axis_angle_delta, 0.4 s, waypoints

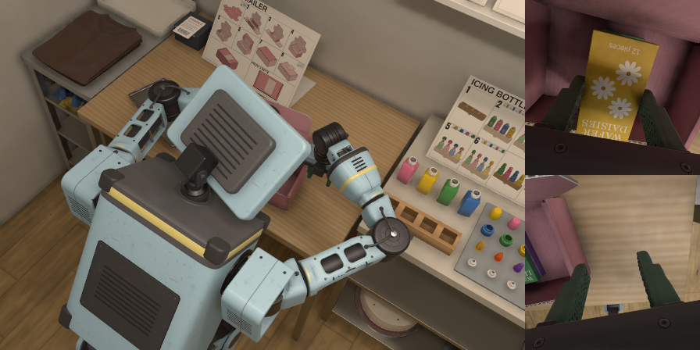R 529 -161 152, 8 1 -100, 13 -99 0, 50. L 511 32 114, 11 2 -99, 16 -99 0, 56. Base. Camera -382 -461 1445, 51 28 -81, 56 -82 7

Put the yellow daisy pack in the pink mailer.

right position: 0.0 0.0 0.0; rotation: 0.99 0.12 -0.11 0.1
left position: 0.0 -0.4 -3.2; rotation: 0.68 0.46 -0.57 0.1; gripper: 4.6
base: 0.0 0.0 0.0
